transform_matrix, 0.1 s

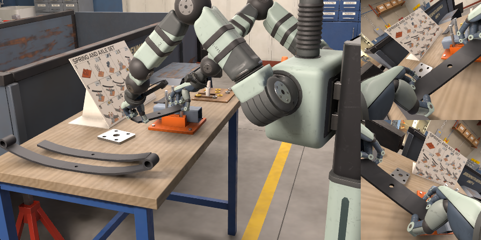R 498 9 910, 9 29 -95, 97 -26 1, 24, tips 14 15 91, 13 66 91, 6 37 53, -9 36 47. L 538 162 911, -6 -30 -95, -97 24 -2, 24, tips 13 -14 91, 13 -66 91, 5 -37 53, -8 -36 47. Base. Camera -358 1155 1388, 56 -76 -34, -81 -58 -3
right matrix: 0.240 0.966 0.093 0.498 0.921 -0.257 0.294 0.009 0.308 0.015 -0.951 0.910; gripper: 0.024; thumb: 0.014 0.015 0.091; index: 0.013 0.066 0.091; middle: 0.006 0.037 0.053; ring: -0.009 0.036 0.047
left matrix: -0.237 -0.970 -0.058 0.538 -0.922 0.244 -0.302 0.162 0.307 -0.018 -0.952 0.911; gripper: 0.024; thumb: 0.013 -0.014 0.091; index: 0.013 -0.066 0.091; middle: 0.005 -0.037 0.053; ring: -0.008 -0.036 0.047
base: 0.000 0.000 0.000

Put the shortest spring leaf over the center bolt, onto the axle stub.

right matrix: 0.220 0.971 0.087 0.503 0.925 -0.237 0.298 0.000 0.310 0.015 -0.951 0.945; gripper: 0.009; thumb: 0.014 0.030 0.086; index: 0.016 0.051 0.086; middle: 0.006 0.037 0.054; ring: -0.009 0.036 0.048
left matrix: -0.213 -0.976 -0.051 0.539 -0.927 0.219 -0.304 0.154 0.308 -0.017 -0.951 0.946; gripper: 0.009; thumb: 0.014 -0.030 0.086; index: 0.015 -0.050 0.086; ring: -0.008 -0.037 0.047
